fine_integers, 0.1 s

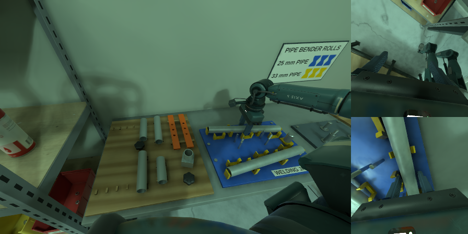R 392 -506 39, 1 0 -100, 92 -39 1, 43. L 201 421 175, 0 0 -100, 8 -100 0, 110. Base. Head -24 40. Camera 107 -34 490, 70 -31 -64, -41 -91 0
39186,-50646,3943,26089,17354,69,4345,20076,42121,17489,-31345,-1286,-2,11000,0,0,0,-4171,6983

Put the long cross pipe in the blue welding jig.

39054,-50700,4042,26109,17359,54,4345,20086,42084,17519,-31344,-1285,-4,11000,-8,-3,-2,-4164,6984
